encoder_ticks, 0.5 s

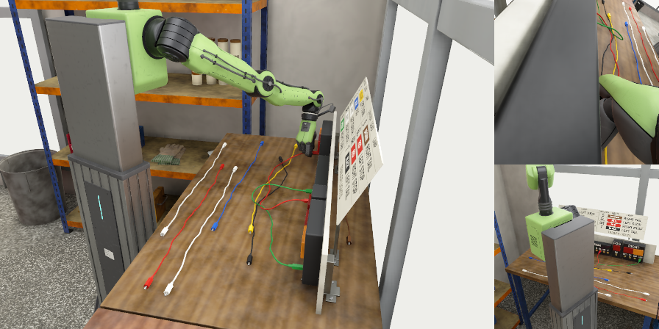R joints 52 19 21 -96 162, 536 -402 32, 24 -7 -97, -97 -5 -23, 0, tips 15 41 105, 21 55 107, 6 45 63, -10 43 56. Torso joints 773. Base. Camera -820 -1000 697, 75 50 -44, 55 -83 0
2644,2266,2283,958,3886,0,15,41,105,21,55,107,6,45,63,-10,43,56,773,0,0,2048

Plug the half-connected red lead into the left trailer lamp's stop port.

2653,2268,2274,959,3886,0,19,51,99,21,43,101,7,45,63,-10,43,56,773,0,0,2047
